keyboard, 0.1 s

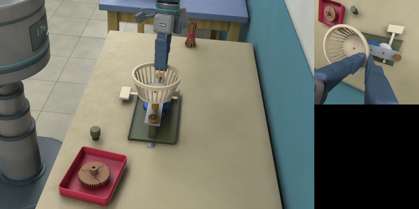R 42 605 978, -5 95 -29, 18 30 94, 4. Camera 771, 3 60 80, 100 -5 0

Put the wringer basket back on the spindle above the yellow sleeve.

> i1 x4
